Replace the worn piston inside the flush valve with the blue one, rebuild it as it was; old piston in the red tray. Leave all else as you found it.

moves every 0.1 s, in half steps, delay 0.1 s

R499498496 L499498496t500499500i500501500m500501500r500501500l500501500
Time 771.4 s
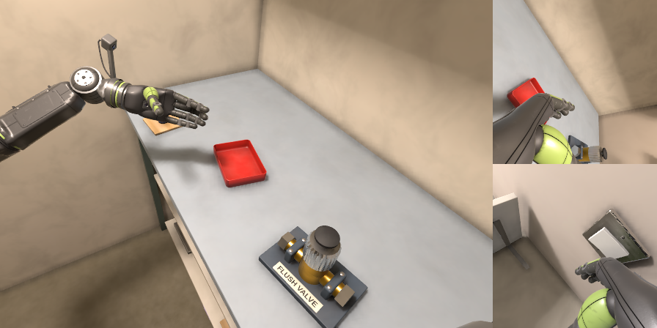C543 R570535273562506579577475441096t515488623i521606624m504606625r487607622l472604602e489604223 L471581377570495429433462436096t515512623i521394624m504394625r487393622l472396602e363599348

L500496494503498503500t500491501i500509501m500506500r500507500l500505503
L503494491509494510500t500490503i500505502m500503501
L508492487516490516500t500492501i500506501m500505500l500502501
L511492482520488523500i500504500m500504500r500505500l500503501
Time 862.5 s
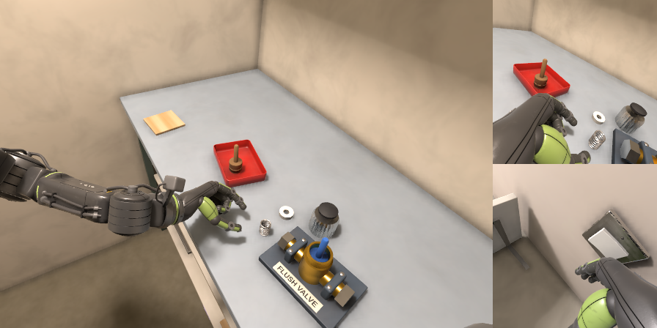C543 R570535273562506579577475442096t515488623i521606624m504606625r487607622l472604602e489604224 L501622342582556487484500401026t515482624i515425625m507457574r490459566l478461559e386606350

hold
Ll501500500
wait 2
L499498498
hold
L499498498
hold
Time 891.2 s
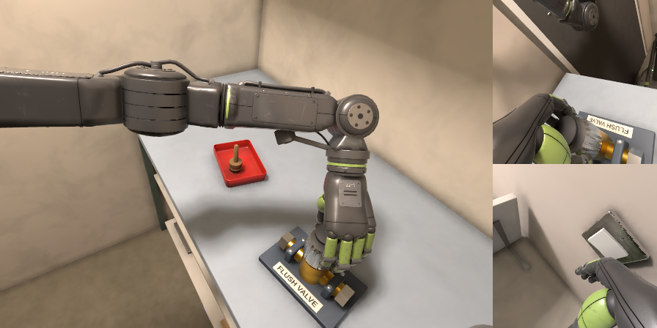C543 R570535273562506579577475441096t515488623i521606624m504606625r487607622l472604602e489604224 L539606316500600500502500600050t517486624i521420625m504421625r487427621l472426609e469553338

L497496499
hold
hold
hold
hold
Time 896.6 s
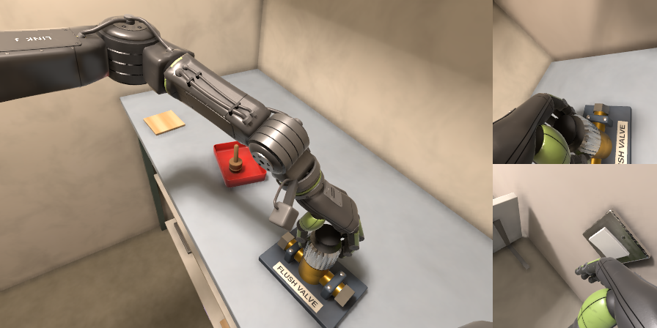C543 R570535273562507579577475442096t515488623i521606624m504606625r487607622l472604602e489604224 L538607316500600501403499524050t514485624i521419625m503420626r487426622l472423609e453546365

L501494496499568498500t505467491m501510497
L501496496499570498500
L501496496499574498500e528522464
L500496494500576500500
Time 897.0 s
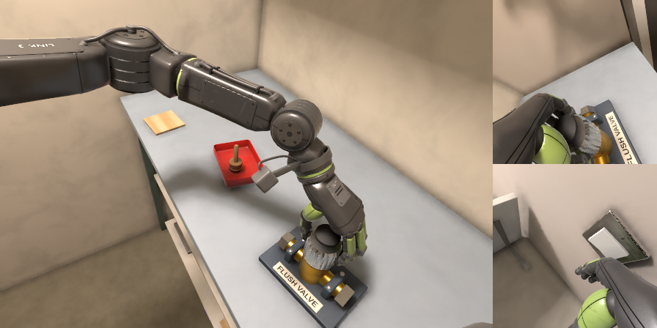C543 R570535273562507578577475441096t515488623i521606624m504606625r487607622l472604602e489604223 L539607316500600501428499569050t516485624i521419625m504421625r487426622l472424609e454550363

L500496494500576500500
L498496494498576501500t500467491i499519497m500509498
L496498495498568501500
L496498495500552500500
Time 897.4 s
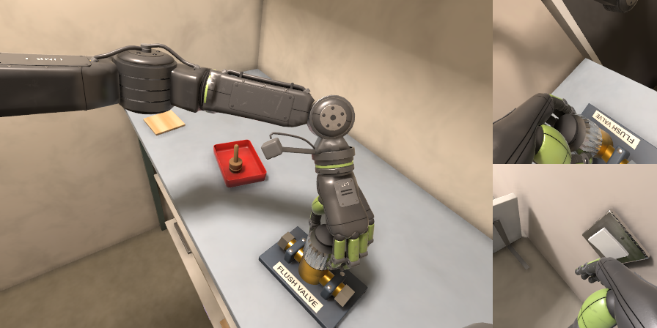C543 R570536273562507578577475441096t515488623i521606624m504606625r487607622l472604602e489604223 L539607316500600501483499599050t517485624i521419625m504421625r487426622l472424609e466552346

L496498495500534500500
hold
L494498495
hold
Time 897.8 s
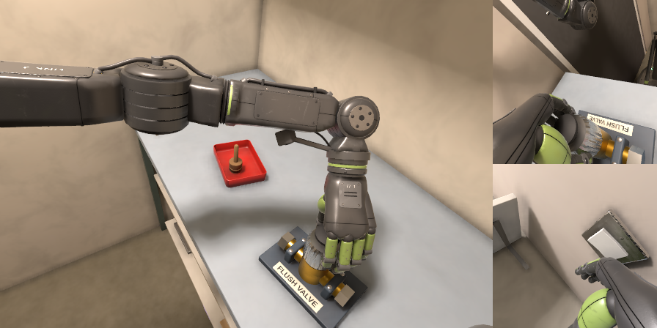C543 R570535273562506579577475441096t515488623i521606624m504606625r487607622l472604602e489604223 L539607316501600501503499600050t517485624i521419625m504421625r487426622l472424609e470551338

Lt498467491m501509498
Lt499483497i500510499m501505499
L493496498499498503500t501500500i500501500m500501500
L493496498499492503500t501502500i500498500m499498500r500498500l500498500
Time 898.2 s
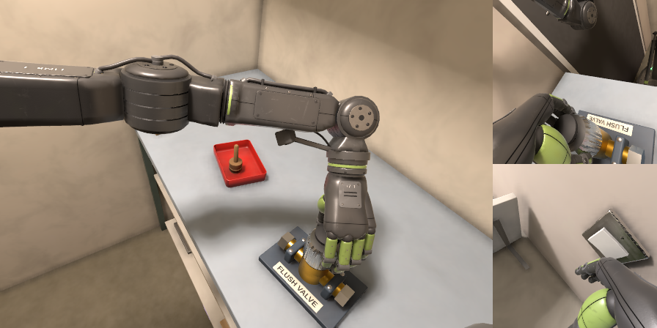C543 R570535273562506579577475441096t515488623i521606624m504606625r487607622l472604602e489604223 L539607316501600501503499600050t517485624i521419625m504421625r487426622l472424609e470551338

L493496498500484500500t501504500i500496500m499496500r500495500l500495500
L494498500500466500500t500510500i500490500m500490500r500487500l500488500e471506561
L494498502501444502500t499509500i500493500m501493500r500488500l500488500
L494496502500430500500t498506500i500498500
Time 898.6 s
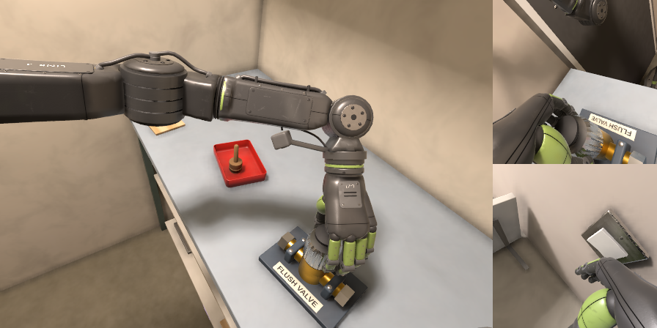C543 R570536273562506578577475441096t515488623i521606624m504606625r487607622l472604602e489604223 L539607316500600501489499599061t517491624i521414626m503416626r487420622l472417609e466552346

L496496499497426499500t498500500e456488568
L495498497498426501500t499498500
L497496497500426500500
L499496496500430500500e484456524
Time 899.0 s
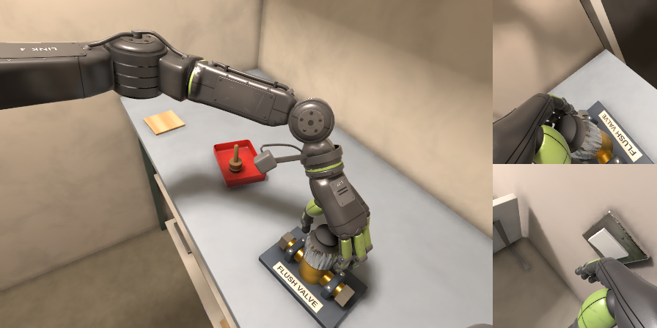C543 R570535273562506579577475442096t515488623i521606624m504606625r487607622l472604602e489604223 L539607316500600501439499579069t515496624i521411626m504412626r487412622l472410609e456549361

L499496496498434501500
L495498497498436501500e501476502
L494498495498432501500e503506497
L497500497498424501500e509524489
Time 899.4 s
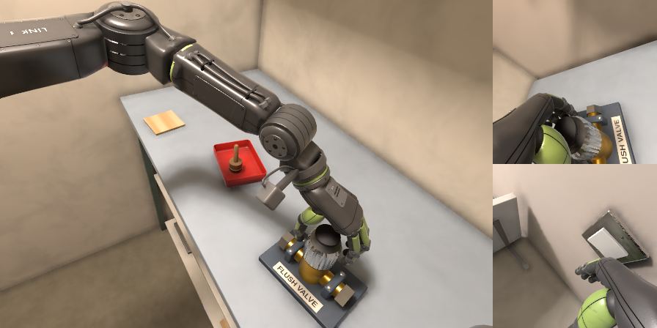C543 R570535273562506579577475441096t515488623i521606624m504606625r487607622l472604602e489604224 L538607316500600501408499540068t515495624i521411626m504412626r487412622l472410609e454541365

L499498498500418500500
L500496500500408500500
L499498498500398500500e543510444
L499498498501396502500
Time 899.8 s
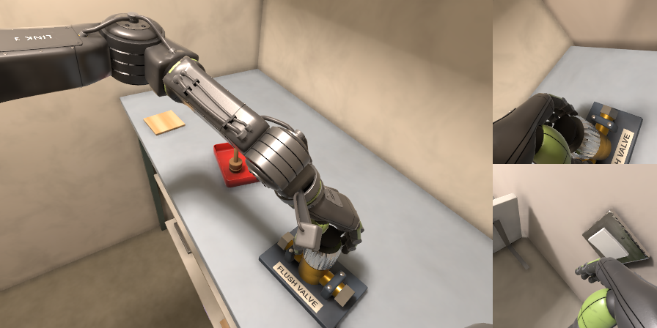C543 R570535273562506578577475441096t515488623i521606624m504606625r487607622l472604602e489604223 L538607315500600500402500479068t515495624i521411626m504412625r487412622l472410609e457545361

L498500501501394502500e553510416
L496500501501392502500
L496498499501394502500
L496500499501408502500
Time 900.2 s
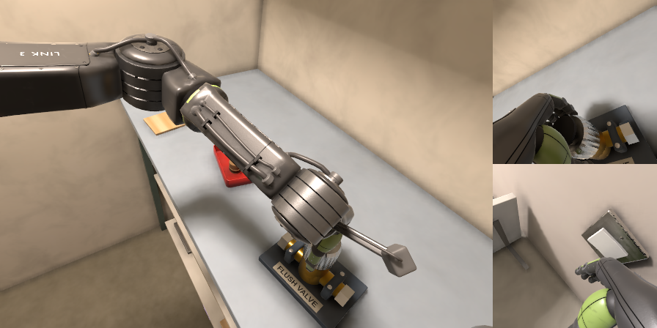C543 R570536273562506578577475441096t515488623i521606624m504606625r487607622l472604602e489604224 L539607315501600500456500410068t515495624i521411626m504412625r487412622l472410609e470548340

L494500500501428504500
L494498500501458502500
hold
hold
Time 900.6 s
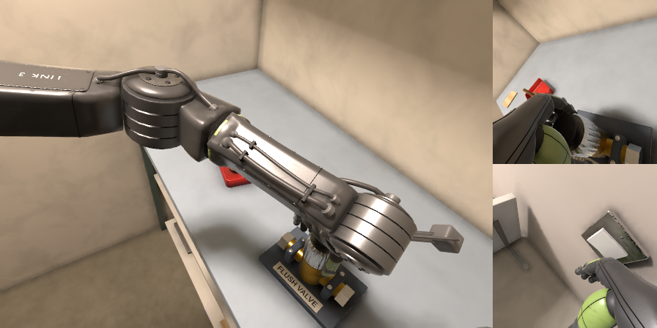C543 R570536273562506578577475441096t515488623i521606624m504606625r487607622l472604602e489604224 L538607315500600500498500400068t515495624i521411626m504412625r487412622l472410609e473550330

hold
L498498501500500500500
L498498501
Lt500490500i500510500m500511500r500511500l500511500
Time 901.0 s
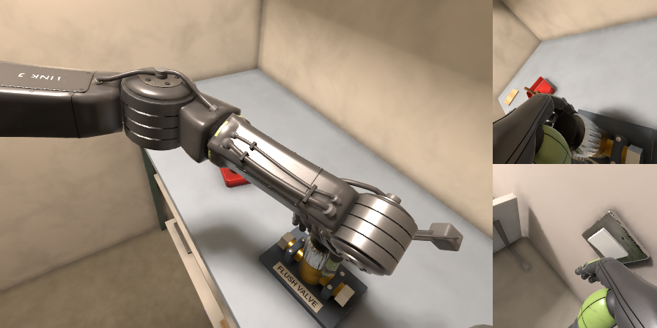C543 R570535273562506579577475441096t515488623i521606624m504606625r487607622l472604602e489604224 L538607315500600500498500400068t515495624i521411626m504412625r487412622l472410609e473550329

L498498501500504500500t500488500i500511500m500512500r500512500l500512500
L496498501500510500500t500489500i500511500m500512500r500512500l500511500
L497496499499518498500t500499500i499500500m500501500r500503500l500502500e497490518
L499496498499540498500t500491499i499505499m500502499
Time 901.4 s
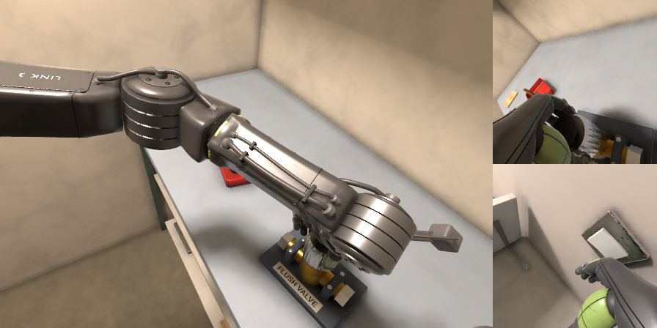C543 R570536273562506579577475441096t515488623i521606624m504606625r487607622l472604602e489604224 L538607316500600501494501400053t516487625i521418626m504420626r487425622l472422609e472549332

L499496498500576500500t501478496i499511499m500505498
L497496499500602500500t502469492i500518497m500510497e466482591
L498496501497608499500t503471493
L500494500497608499500t503469492i500521497m501514497r500503500l500503500e452484586
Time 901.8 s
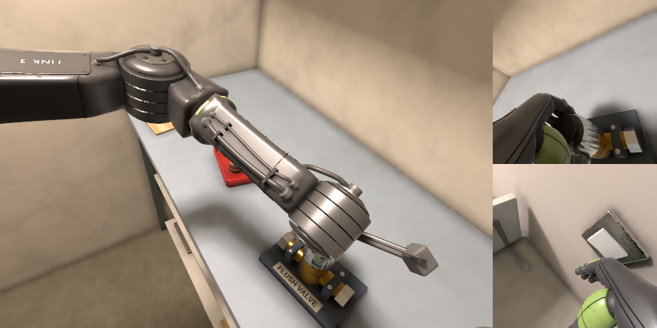C543 R570536273562506579577475441096t515488623i521606624m504606625r487607622l472604602e489604223 L538607315500600501447501415051t514484624i521417625m503419626r487424622l472421609e468547344

L499494498499608498500
L499494498499604498500e455488562
L501494497497594499500
L499494496497586499500e477482528
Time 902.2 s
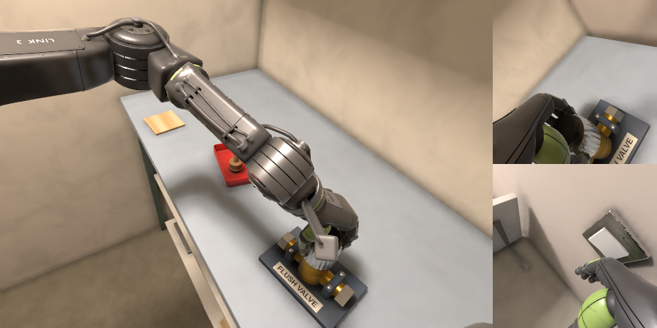C543 R570536273562507579577475442096t515488623i521606624m504606625r487607622l472604602e489604223 L538608316499600501402499480050t514484624i521418625m504420625r487426622l472424609e458544361

L499494496499576498500
L501494497499570498500
L501494497499566498500
L499494498499566498500
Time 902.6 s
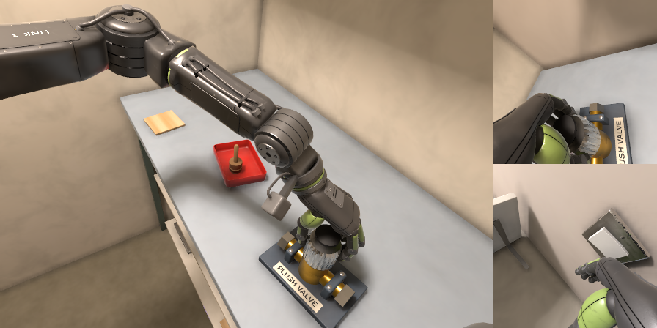C543 R570536273562507579577475441096t515488623i521606624m504606625r487607622l472604602e490604224 L538608316499600501408499538050t514485624i521419625m504420625r487427622l472424609e454543365

L499494498499570498500e511530482
L499494498499572498500
L499494498499572498500
L499494498499574498500
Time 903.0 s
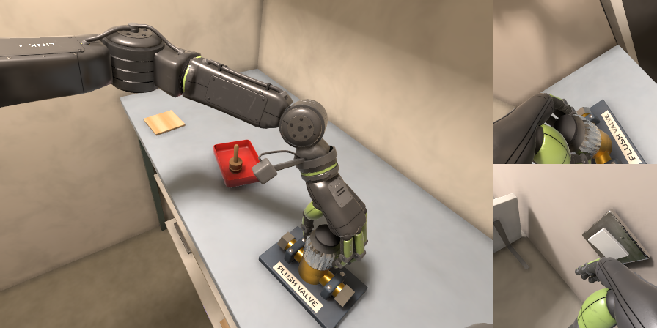C543 R570535273562506578577475441096t515488623i521606624m504606625r487607622l472604602e489604224 L539608316499600501439499579050t516485624i521419626m504421626r487427622l472424609e456549361

L497496499499576498500
L497496499500568500500
L497496497500554500500
L495496497500536500500
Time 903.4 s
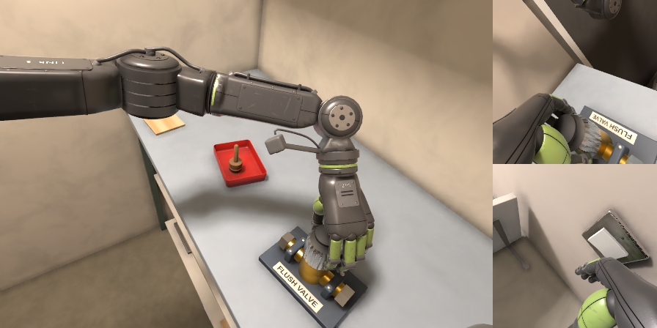C543 R570536273562506578577475441096t515488623i521606624m504606625r487607622l472604602e489604224 L539607316500600501487499599050t517485624i521419626m504421626r487427622l472424609e466552347

hold
L493496498500504500500
hold
hold
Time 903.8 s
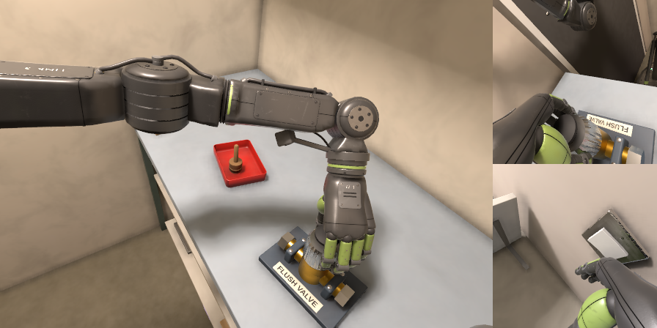C543 R570536273562506579577475441096t515488623i521606624m504606625r487607622l472604602e489604224 L539607316501600500503500600050t517485624i521419626m504421626r487427622l472424609e470551339

Lt500482497i499511499m500506499
L494494500501496502500t500498500i500501500m500501500
L496494499500488500500t500502500i500498500m500498500r500498500l500498500
L496496499500476500500t501503500i500496500m500496500r500495500l500495500e482500541
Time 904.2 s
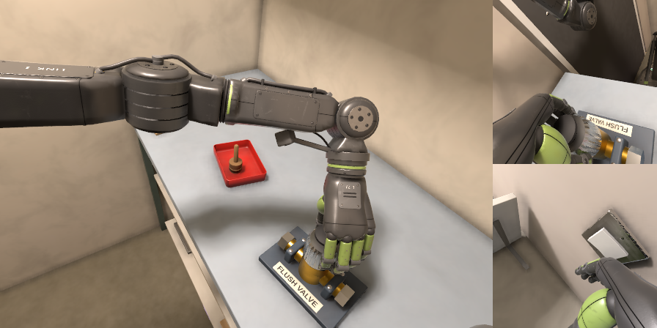C543 R570536273562506578577475441096t515488623i521606624m504606625r487607622l472604602e489604224 L539607316500600501501499600052t516487625i521418626m504420626r487427622l472424609e469551341

L494496502500456500500t500510500i500491500m500491500r500487500l500489500
L494496502500436500500m500493500r500487500l501490500
L496498501498428501500t499507500i500498500e452486574
L496498499498428501500t499501500
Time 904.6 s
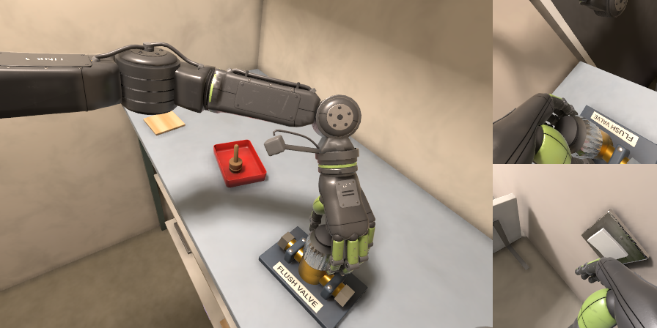C543 R570536273562506579577475441096t515488623i521606624m504606625r487607622l472604602e489604223 L539607316500600501471499596068t516495625i521410626m504413626r487415622l472414610e462551353

L497496499500428500500t499498500l500498499
L497496497499428498500
L497498497497434499500
L496498495498438501500l500501501e503450501
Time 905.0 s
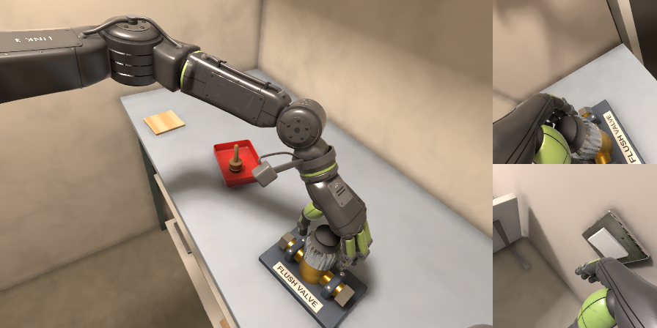C543 R570536273562506579577475441096t515488623i521606624m504606625r487607622l472604602e489604223 L539607316500600501421499562068t515495625i521412626m504412626r487412622l473411609e454542364

L497498497499440503500e505466496
Re502498499 L497498497498438501500l500500501e505500494
Re504500499 L497500499500430500500l500499500e505536494
L499496498500422500500e508550487
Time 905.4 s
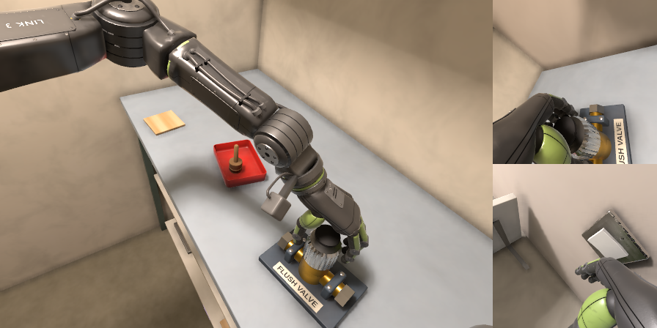C543 R570536273562506579577475441096t515488623i521606624m504606625r487607622l472604602e489604223 L538607316499600500403499526068t515495625i521412626m504412626r487412622l473412609e455538364

L500496500500412500500
L499498498501400502500
L499498498501394502500
L497500499501392502500e550514419
